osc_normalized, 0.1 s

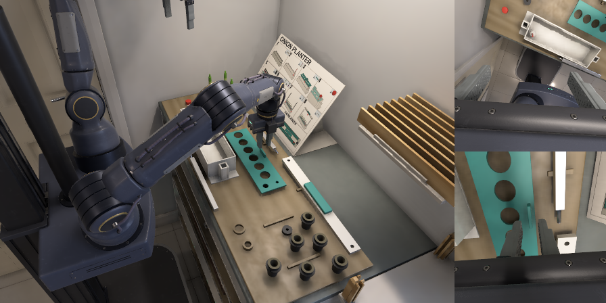R 583 -2 85, 0 -1 -100, 100 0 0, 22. L 401 280 433, 0 0 -100, 32 -95 0, 110. Base. Camera 144 -745 854, 28 67 -69, 93 -38 0

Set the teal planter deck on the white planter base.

[0.000, 0.000, -0.002, 0.000, 0.000, 0.000, 0.59, 0.002, 0.002, 0.000, 0.000, 0.000, 0.000, -1.00, 0.000, 0.000, 0.000]
